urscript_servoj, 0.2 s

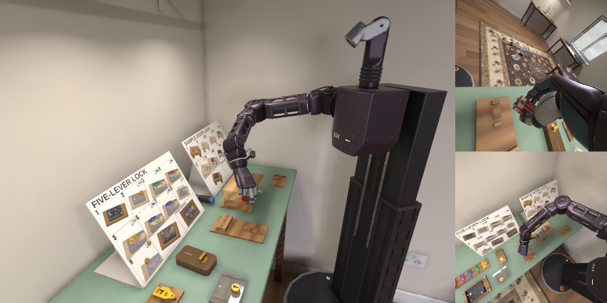R joints 81 31 -101 88 113 -49 -57, 472 -7 154, 0 0 -100, -17 99 0, 21, tips 12 20 105, 20 54 106, 5 54 105, -9 35 47, -18 34 43. Torso joints 765. Base. Camera 728 751 652, -22 -90 -37, -97 24 -2
servoj([1.4096, 0.5430, -1.7554, 1.5335, 1.9801, -0.8638, -0.9895])
rq_move(188)
set_thumb([0.012, 0.020, 0.105])
set_index([0.020, 0.054, 0.106])
set_middle([0.005, 0.054, 0.105])
set_ring([-0.009, 0.035, 0.047])
set_little([-0.018, 0.034, 0.043])
set_torso([0.765])
set_base([0.000, 0.000, 0.0000])

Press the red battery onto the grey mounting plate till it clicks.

servoj([1.4009, 0.6651, -1.7336, 1.5666, 2.0621, -1.0098, -1.2512])
rq_move(234)
set_thumb([0.014, 0.037, 0.100])
set_index([0.019, 0.044, 0.103])
set_middle([0.005, 0.047, 0.102])
set_little([-0.018, 0.035, 0.043])
set_torso([0.763])
set_base([0.000, 0.000, 0.0003])
